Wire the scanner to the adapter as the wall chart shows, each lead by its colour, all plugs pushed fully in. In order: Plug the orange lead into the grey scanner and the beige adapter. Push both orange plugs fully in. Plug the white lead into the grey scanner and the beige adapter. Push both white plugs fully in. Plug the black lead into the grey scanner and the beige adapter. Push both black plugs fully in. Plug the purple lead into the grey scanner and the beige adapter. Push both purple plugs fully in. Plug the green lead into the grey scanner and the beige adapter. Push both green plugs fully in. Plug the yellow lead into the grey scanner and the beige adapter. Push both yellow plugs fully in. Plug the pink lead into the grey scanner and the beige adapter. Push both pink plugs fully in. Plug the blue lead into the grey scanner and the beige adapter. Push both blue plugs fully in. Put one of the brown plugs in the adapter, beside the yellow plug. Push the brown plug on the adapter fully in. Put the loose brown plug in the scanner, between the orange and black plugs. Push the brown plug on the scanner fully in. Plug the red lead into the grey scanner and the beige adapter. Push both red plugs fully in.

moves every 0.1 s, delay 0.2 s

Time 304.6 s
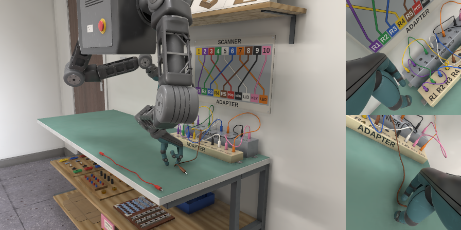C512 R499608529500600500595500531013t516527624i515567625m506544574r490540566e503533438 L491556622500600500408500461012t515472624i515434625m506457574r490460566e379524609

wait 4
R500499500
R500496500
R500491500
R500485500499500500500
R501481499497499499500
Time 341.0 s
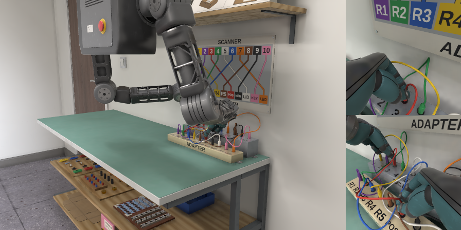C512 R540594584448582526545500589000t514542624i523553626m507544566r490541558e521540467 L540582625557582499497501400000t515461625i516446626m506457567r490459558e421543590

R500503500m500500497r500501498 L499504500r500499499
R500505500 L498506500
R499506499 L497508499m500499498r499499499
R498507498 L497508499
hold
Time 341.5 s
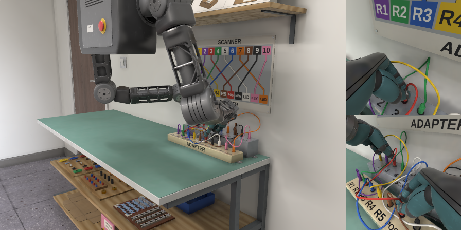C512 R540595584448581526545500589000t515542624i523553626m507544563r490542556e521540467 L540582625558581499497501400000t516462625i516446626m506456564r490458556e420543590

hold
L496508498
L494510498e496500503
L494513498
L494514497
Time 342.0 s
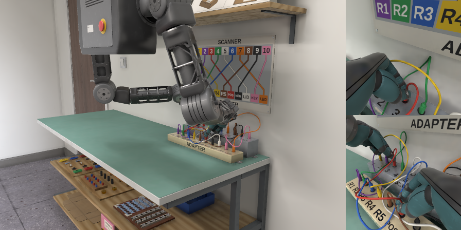C512 R540595584448581527545500589000t515542624i523553626m507544563r490542556e521540467 L540583625558581499497501400000t517462625i516446626m506455563r489457556e420543590

L496511497
R498506498
hold
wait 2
R499503499t501514495i496485493m500501501
R500501501t501504498i495495497m500500505r500499504
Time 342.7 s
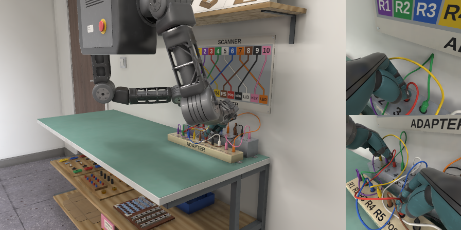C512 R540595584448581527545500589000t515542624i523553626m507544563r490542556e521540467 L539584625559581499497501400000t518462625i516446626m506455563r489457556e419543591

R501501501t501493500i495506499m500499509r500498508
Rt502491500i498510500m500499509r500499507
Rt501491501i497511501r500499506
Rt500493501
R497499499t500497500i500502500m500500501
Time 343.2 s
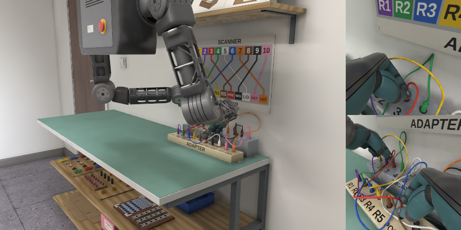C512 R541595584449582526545500589005t515532624i516561625m507543573r490541564e521540468 L539584625559581499497501400000t518462625i517446626m506455563r489457556e419543591

R497498498t500501500
Ri500499500
hold
R498501499
hold
hold
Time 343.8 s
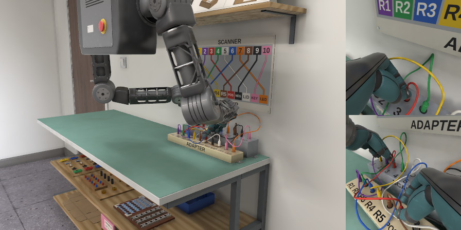C512 R540594584449582526545500589007t515531625i515563625m507543574r490540566e521540467 L539584625559581499497501400000t518462625i517446626m506455563r489457556e419543591

hold
hold
R498501498
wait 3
R499501498t500506500i501495500
R499501497
Rt500506500i501495500
Rt499506500i500495500
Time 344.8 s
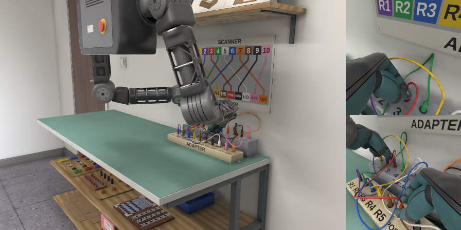C512 R540594584449582526545500589001t515535625i516559626m507543574r490540566e521540467 L539584625559581499497501400000t518462625i517446626m506455563r489457556e419543591

Rt499505500i500495500
Rt500504498i500496498
R499501499500499500500t501509496i502491496m500500498r500500498
Rt502515494i503486494m500500497r500500497
R499502499t502517494i503484494m500500497r500500497
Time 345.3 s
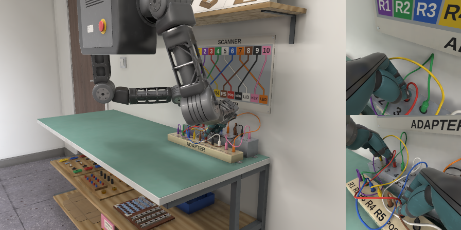C512 R540594584449582526545500589000t515538625i516556626m507543574r490540566e521540466 L539584625559581499497501400000t518462625i517446626m506455563r489457556e419543591

R498504498m500500497r500500497
R498505497m500500497r500500497
R497507497t501517493i502483493m500500497r500500497
Ri502482493m500500497r500500497
Rm500500497r500501497
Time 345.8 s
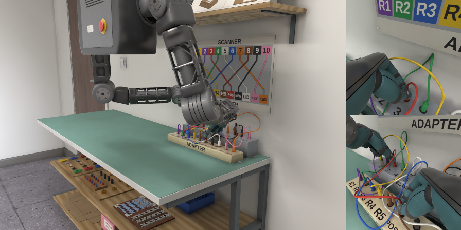C512 R540595583448581526545499589000t516540624i517556625m507543569r490540561e521540467 L539584625559581499497501400000t518462625i517446626m506455563r489457556e419543591

Rm500500497
hold
R497506496m500501498r500501498
R496508495
R496510494
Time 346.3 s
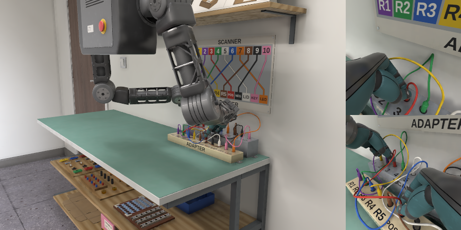C512 R540595584448581527545499589000t516539624i516555625m507544564r490541557e521540467 L539584625559581499497501400000t518462625i517446626m506455563r489457556e419543591

R496512493t501518493m500501499r500501500
R495514493
R495513493
hold
R495510494498500500500
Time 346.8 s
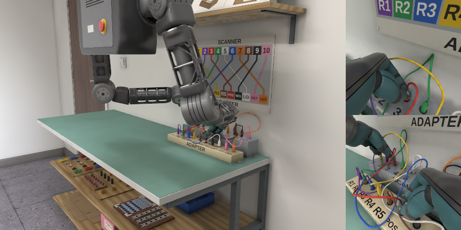C512 R540596583448581527545498589000t516539624i516555626m507545563r490543556e521540466 L539584625559581499497501400000t518462625i517447626m506455563r489457556e419543591

hold
hold
R497505496t501517494i503483493 L498504498t499482493i503518492
R499501498t500508497i501492496m500500502r500499502 L501500500t498491496i501509496m500500502r501500502
R499500499t500490500i499509499m500498506r500498506 L501499500499500501500t497508500i499490500m500501507r501502506
R500500499t499478501i498520500m499500507r500498507 L500499500t498520500i499477500m500503508r501502507
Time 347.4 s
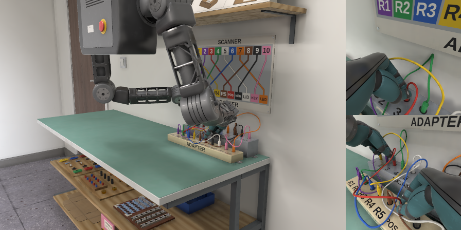C512 R540596583449582527545499589000t516540624i517556626m507545563r490543556e521540466 L539584625558582499497501400000t518462625i516447626m506455563r489457556e420543591

R501498498t499476500i498522500m499499508r500499506 L497496499t499522500i499476500m500500508r500501506
R502494497t499485500i499514500r500499507 L494491497i499485500m500499506r500501505
R503489493r500500507 L488483492t500506500m500498505
R505484487i500500501m500500501 L483477486500501500500
R506480481i500499500r500500501 L480474482501503501500m499500500e478498500
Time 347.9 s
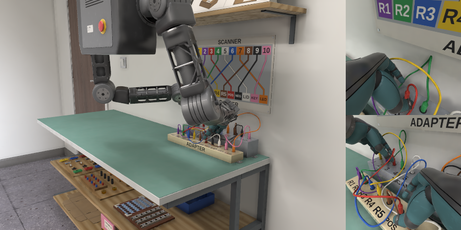C512 R540594582449582526545500589029t515516624i515578625m506544573r490540566e522539465 L537581624557582498497500400029t515484624i515422626m506457574r490460565e417543590

R506477477i500499500r500500498 L478475483502506503500m500500499e476496506
R506476475499500498500r500500497 L475479490504512506500
R507477473497501495500 L474484498506517509500
R508477473495502493500 L474487503507521510500
R509478473493503490500 L475488506507522511500
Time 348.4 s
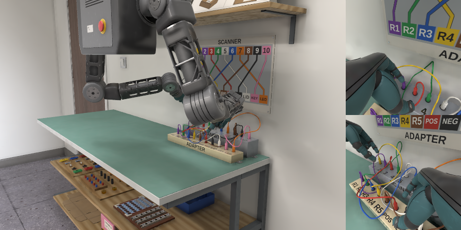C512 R544584572450583526545500589030t515516624i515578625m506544574r490540567e523536455 L527569617554584496487503401031t515485625i515422626m506456575r490460566e407541593

R510478472493504489500 L475489506507523511500
R510479472493504488500e498490479 L475489506507523511500e476470542
R510479473492504488500 L474489505507523511500e478466542
R510479474492504488500 L474489506507522511500
R510478473492504488500 L475489505507522511500
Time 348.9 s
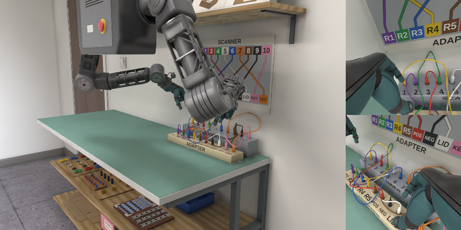C512 R550572556468593518551501586030t515516624i515578625m506544574r490540566e523530441 L512563618532594490447510416031t515485625i515422626m506456575r490460566e392529613

R510479472492503488500 L475489505507522511500
R510480474492503488500 L475490505507522511500
R509482477493503489500 L477491504506520510500
R507486482495503492500 L483493503505515508500
R505491488496502495500 L489496502503510505500
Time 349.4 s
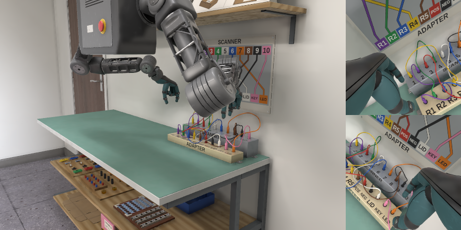C512 R556560541491599506557500582030t515516624i515578625m506544574r490540566e524524431 L497558621509600496416505446031t515485625i515422626m506456575r490460566e382509631

R503496494 L495498500501505502500
R501499499499500499500
hold
hold
hold
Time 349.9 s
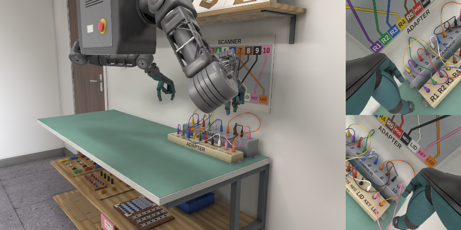C512 R559556535499600500560500580030t515516624i515578625m506544574r490540566e524521428 L491555622501600500408501461031t515485625i515422626m506456575r490460566e380499636

hold
hold
R501500501
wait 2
R500500500
hold
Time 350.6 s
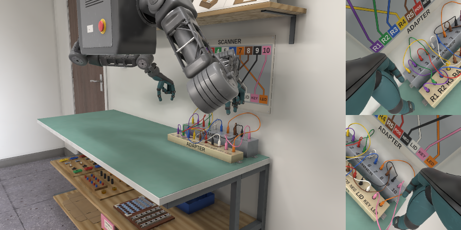C512 R559556536499600500560500580030t515516624i515578625m506544574r490540566e525521428 L491555622501600500408501461031t515485625i515422626m506456575r490460566e380499636

hold
hold
hold
hold
hold
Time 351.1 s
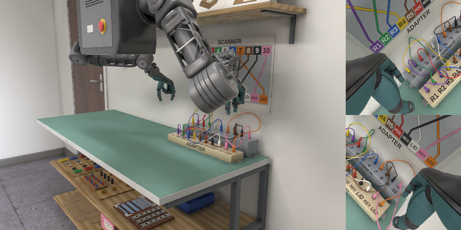C512 R559556536499600500560500580030t515516624i515578625m506544574r490540566e525521428 L491556622501600500408501461031t515485625i515422626m506456575r490460566e380499636

hold
hold
hold
hold
hold
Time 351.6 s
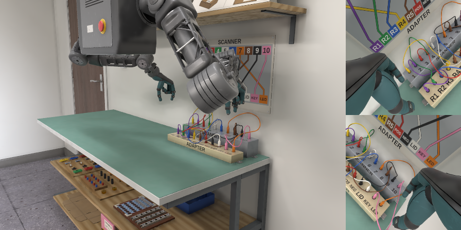C512 R559556536499600500560500580030t515516624i515578625m506544574r490540566e525521428 L491556622501600500408501461031t515485625i515422626m506456575r490460566e380499636

done
